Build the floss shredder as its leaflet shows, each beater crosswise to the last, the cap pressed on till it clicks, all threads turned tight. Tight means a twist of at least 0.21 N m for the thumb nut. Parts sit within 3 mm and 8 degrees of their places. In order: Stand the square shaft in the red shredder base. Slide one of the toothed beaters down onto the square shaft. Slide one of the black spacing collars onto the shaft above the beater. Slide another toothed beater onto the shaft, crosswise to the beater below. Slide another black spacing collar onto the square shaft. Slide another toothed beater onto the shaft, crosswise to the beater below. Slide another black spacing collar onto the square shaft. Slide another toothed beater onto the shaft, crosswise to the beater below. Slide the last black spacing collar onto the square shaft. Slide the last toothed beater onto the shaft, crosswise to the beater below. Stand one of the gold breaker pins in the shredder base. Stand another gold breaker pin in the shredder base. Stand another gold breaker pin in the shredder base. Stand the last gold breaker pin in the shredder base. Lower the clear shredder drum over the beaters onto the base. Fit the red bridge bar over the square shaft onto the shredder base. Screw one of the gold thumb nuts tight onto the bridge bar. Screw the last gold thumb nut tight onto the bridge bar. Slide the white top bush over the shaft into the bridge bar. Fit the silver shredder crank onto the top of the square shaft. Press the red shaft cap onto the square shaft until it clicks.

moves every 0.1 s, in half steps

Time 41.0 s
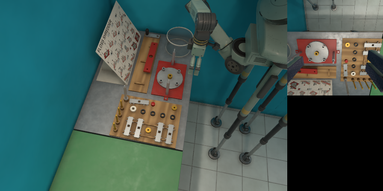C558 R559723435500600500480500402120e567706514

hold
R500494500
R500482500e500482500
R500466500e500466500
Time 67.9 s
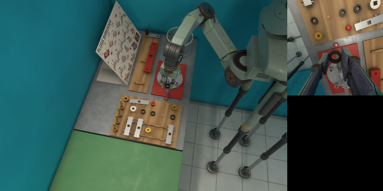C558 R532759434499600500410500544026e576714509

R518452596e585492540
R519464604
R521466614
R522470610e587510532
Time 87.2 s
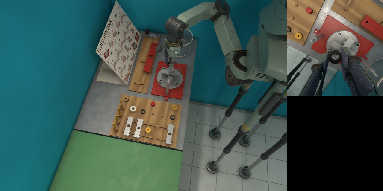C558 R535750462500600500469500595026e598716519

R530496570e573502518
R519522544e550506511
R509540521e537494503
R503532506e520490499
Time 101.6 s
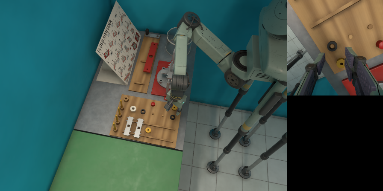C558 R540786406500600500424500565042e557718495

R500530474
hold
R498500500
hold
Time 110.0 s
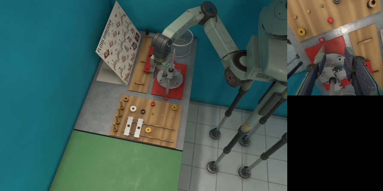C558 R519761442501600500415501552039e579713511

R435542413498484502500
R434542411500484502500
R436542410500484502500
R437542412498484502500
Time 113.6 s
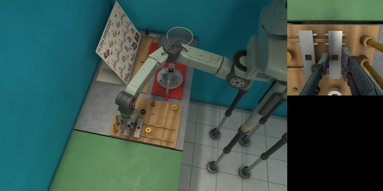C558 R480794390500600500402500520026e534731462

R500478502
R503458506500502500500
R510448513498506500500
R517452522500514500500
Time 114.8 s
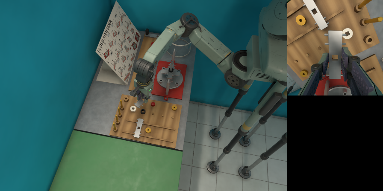C558 R501770418499600499428500569026e554715490

R551462569502540498500e561482558
R553462571502542498500e555506559
R553460573500540498500e559508556
R551462575500540498500e570494552
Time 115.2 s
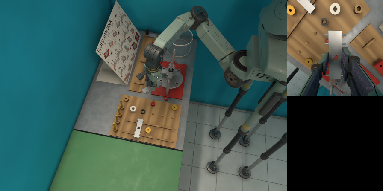C558 R512763433500600499450501587026e566714502

R551462573500540498500e577482545
R551464571502540500500e579480541
R553466573502540500500e584482538
R553470573500540498500e586484534
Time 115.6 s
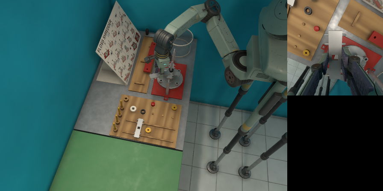C558 R523756448499600500476500597026e583710511

R553472571500540498500e587488530
R551472571500542498500
R551474569500540500500
R548476568500538500500
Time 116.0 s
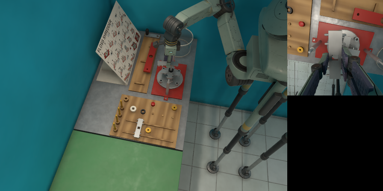C558 R533750462499600499505501600026e601708516

R540488555502532498500
R528504540502524498500
R515528522500512498500
R508542513
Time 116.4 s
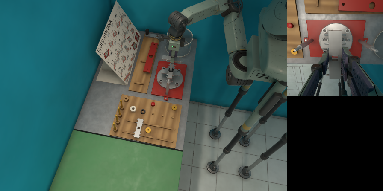C558 R539753469500600499520501598026e612709518

R503532506
R500512500
hold
hold
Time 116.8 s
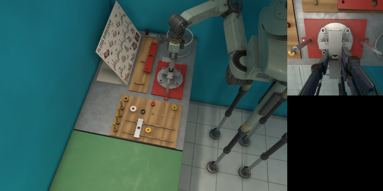C558 R539756470500600499519501598026e613711519

R500508500
R500516500502502500500
R500518500
R500516500
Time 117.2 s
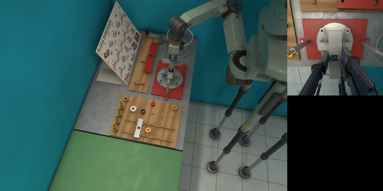C558 R539759470501600500520500598026e613711520

R500518500
R500520500
R500526500
R500534500
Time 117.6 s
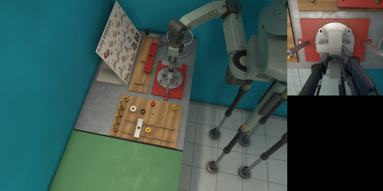C558 R539764470501600500520500598026e613713520

R500546500
R500552498
R500540500
R500524500
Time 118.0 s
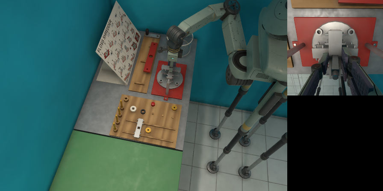C558 R539773470501600500520500598026e612717522

R500510500
R500506500
hold
hold
R500502500500500500510
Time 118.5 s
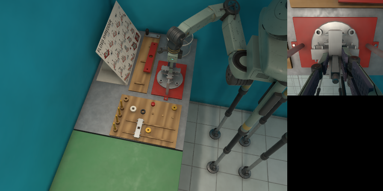C558 R539774470500600500520500598026e612718522

R500502500500500500508
hold
hold
R500494500
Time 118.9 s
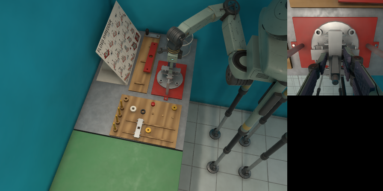C558 R539775470500600500520500598034e612718522

R500464500
R500430500
R500408500
R500406498
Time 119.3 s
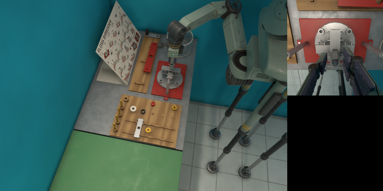C558 R539763470500600500520500598034e613713520

R490428485
R479460469
R464500447e435490485
R451528430500500500503e406520492
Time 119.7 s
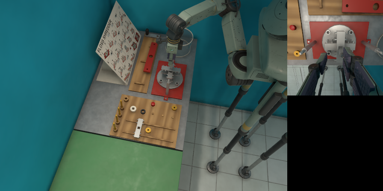C558 R535753464500600500520500598034e606707517

R444546421e395528487
R444556419500500500505
R446556421e409512469
R446554421e403538472
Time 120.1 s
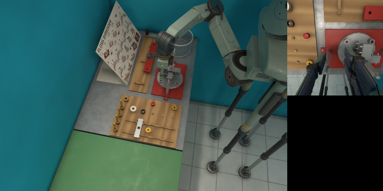C558 R523764448501600501520499598039e585711512

R444554421498500502500e402546466
R444558419498500502503
R444558419
R446556421
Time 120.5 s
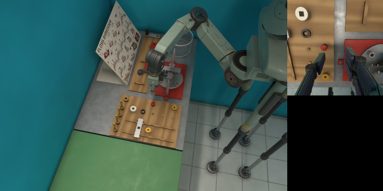C558 R512775431501600500520499598042e565718503

R444554421
R446552423
R454544436
R467534452498500502503
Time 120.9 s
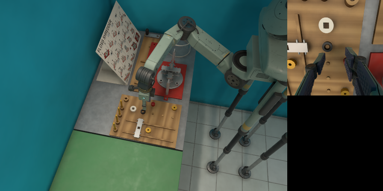C558 R501786416501600500520499598042e551722491

R480518475
hold
hold
hold
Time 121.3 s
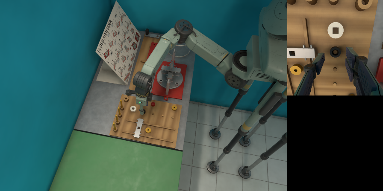C558 R499788412500600500520500598045e548724488

R500500500
hold
hold
R500518500
R500534500
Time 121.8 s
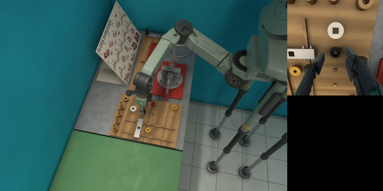C558 R499790412500600500520500598045e548724488

R502538500
R502526500
R500516500
R500512500
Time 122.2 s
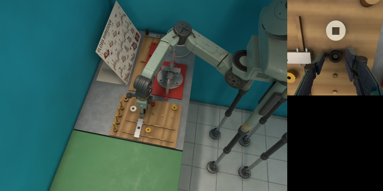C558 R499796412500600500520500598045e548727488

hold
R500502500
hold
R500500500500500500474
R500500500
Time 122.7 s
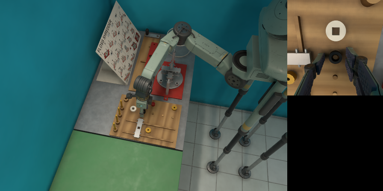C558 R499796412500600500520500598043e548727488

hold
hold
hold
hold
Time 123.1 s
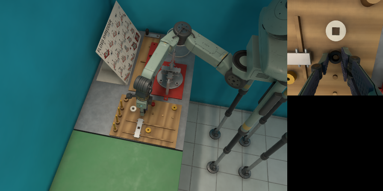C558 R499796412500600500520500598026e548727488

hold
hold
R500500500500500500490
hold
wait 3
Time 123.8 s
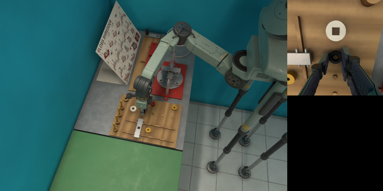C558 R499796412500600500520500598026e548727488

R500480502
R503460506
R513442520
R525438535
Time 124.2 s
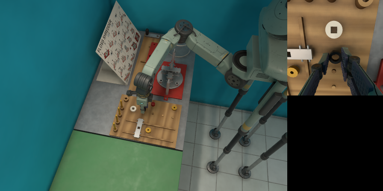C558 R500789414500600500520500598026e550724490

R539438557e549474547
R549444570e561480558
R554446577
R554446577
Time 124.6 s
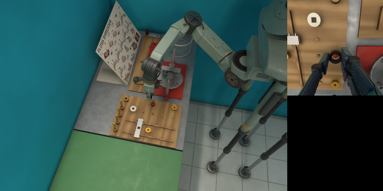C558 R509777427499600499520501598026e562719501

R554446579
R552448577
R552448577
R554446577
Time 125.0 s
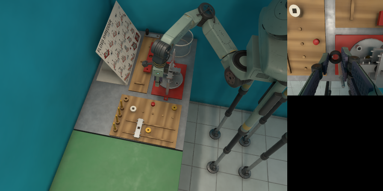C558 R520766443499600499520501598026e579715511

R554446577
R552448577
R552446577e577504527
R551450573
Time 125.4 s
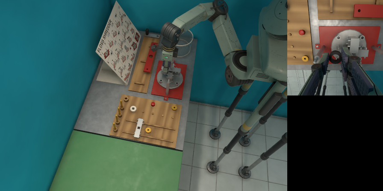C558 R531755458499600500520501598026e596714518

R544466564
R536488551
R521518531e541500506
R508536515e535488501
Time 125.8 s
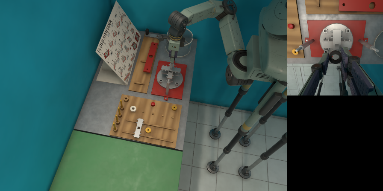C558 R539752469500600499520501598026e608716521

R503528504e518488497
R500512500
hold
hold
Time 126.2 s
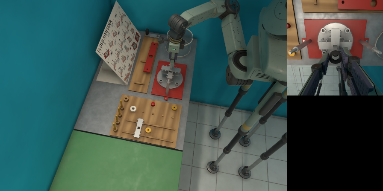C558 R539756470500600500520500598026e611715521

R500508500
R500516500
R500520500
R498520500
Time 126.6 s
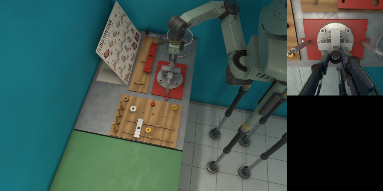C558 R539759470500600500520500598026e611716521

R500526500
R500534500
R500546500
R500552500
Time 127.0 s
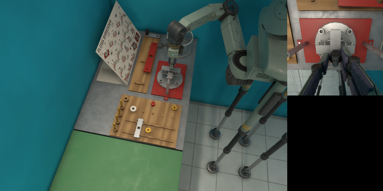C558 R539767470500600500520500598026e611719522

R500540500
R500524500
R500512500
R500508500
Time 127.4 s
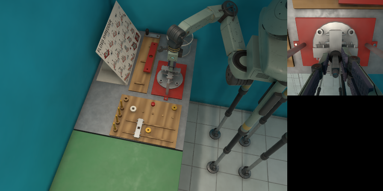C558 R539772470500600500520500598026e611722523

hold
hold
R500500500500500500510
hold
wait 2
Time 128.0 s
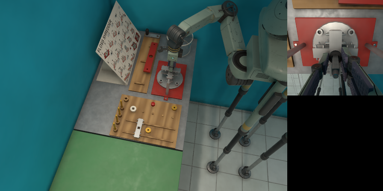C558 R539772470500600500520500598027e611722523

hold
hold
R500494500
R500466500
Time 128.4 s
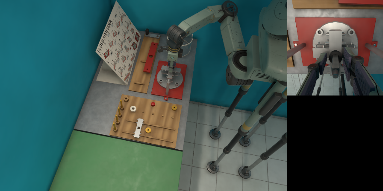C558 R539772470500600500520500598036e611722523

R500432500
R500410498
R497412492
R491438483500492500500
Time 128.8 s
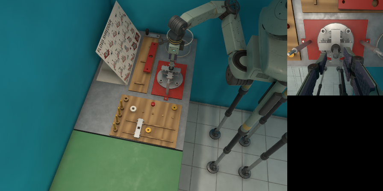C558 R539756469500600500520500598036e610714521

R484472472500484500500
R475500455500474500500
R467516438500466500500
R461526429500460500500
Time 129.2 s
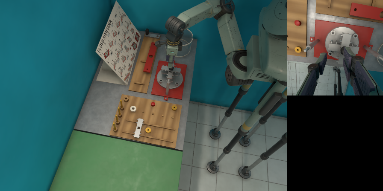C558 R534753460500600500503500600036e601712518

R459528427500460500500
R461528427500462500500
R461530425500460500500
R459532427500460500500
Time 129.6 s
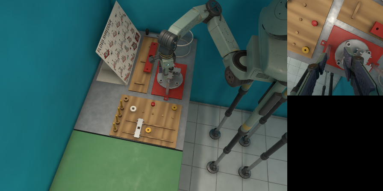C558 R526759445501600500475500597036e583714513

R459534429500460502500
R461534429498462502500
R461532427498462502500e425526458
R461532427498460500500
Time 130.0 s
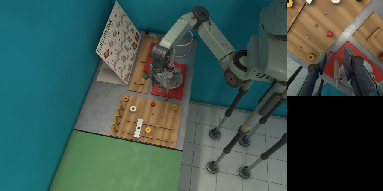C558 R517766431500600500449500586036e567717505

R461534427500460500500
R461534427500460502500
R461534427500460502500
R461534427498462502500
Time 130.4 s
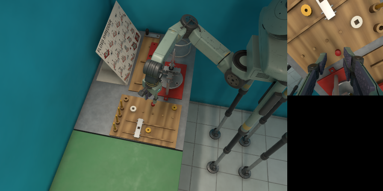C558 R509773415500600501427500568036e553722493

R459534427498462500500
R459534427500460500500
R459532427500460502500
R461532427498460502500
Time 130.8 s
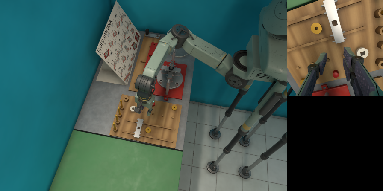C558 R501780400501600501411500545036e542726480

R461532429498462502500
R467528440498468502500
R475522455500476502500
R487510478500486500500
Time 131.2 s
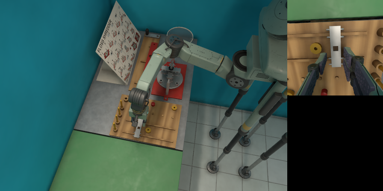C558 R494786388500600500403500523036e536730468

hold
hold
R500500500
R500502500
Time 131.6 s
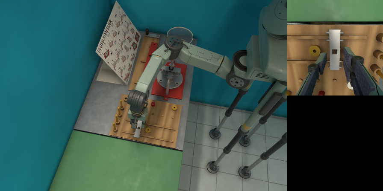C558 R493786387500600500402500521036e535731467

R500518500
R500532500
R502536500
R502526500
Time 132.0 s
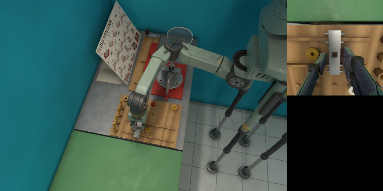C558 R494792387500600500402500521036e535733467

R500518502
R498512500
R500506500
hold
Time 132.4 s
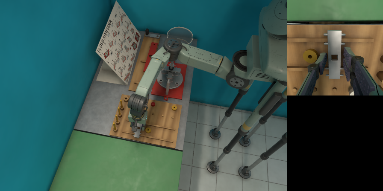C558 R493794387500600500402500521036e535735467

R500500500498500502482
R500500500
R500500500500500500500
hold
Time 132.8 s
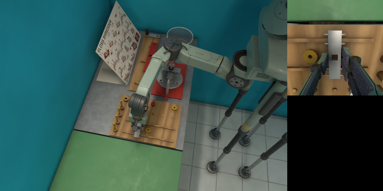C558 R494794387499600500402499521026e535735468

hold
hold
hold
hold
R502478502
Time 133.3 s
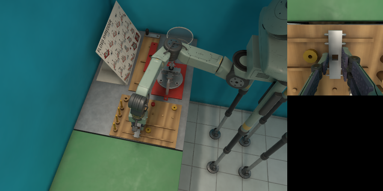C558 R493794387500600500402500521026e535735467

R505456507
R514438526
R526438551
R539442575
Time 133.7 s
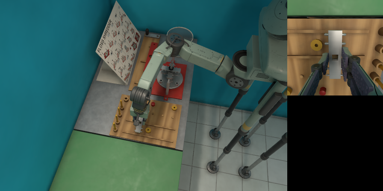C558 R496784392499600500402499521026e538729472

R547448588e546484582
R552452593
R552454595
R552454595
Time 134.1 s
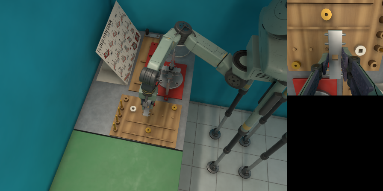C558 R507774411499600500402499521026e549726490

R552452595
R550452596
R550452596e590462566
R550454594e595460559
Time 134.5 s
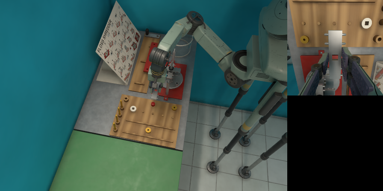C558 R517764430499600500402499521026e565721505

R552452595e597476557
R553454597e594492551
R553456599500498498500e609474543
R553460597e608478535
